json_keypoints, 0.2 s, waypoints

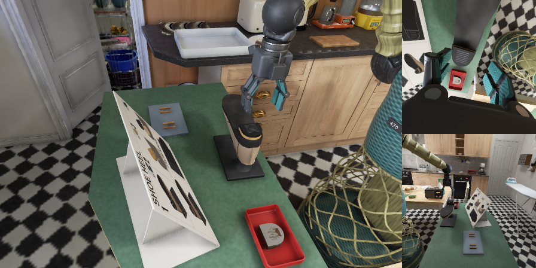R 689 -17 266, 1 2 -100, -100 1 -1, 78. Camera 972 512 636, -16 -75 -65, -98 19 3
{"arm": {"points": [688.1, -18.9, 386.3, 738.5, -17.5, 266.8, 640.0, -16.6, 265.9]}}

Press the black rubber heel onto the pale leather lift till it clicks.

{"arm": {"points": [672.9, -24.2, 409.2, 723.0, -23.0, 289.5, 624.5, -22.0, 288.9]}}
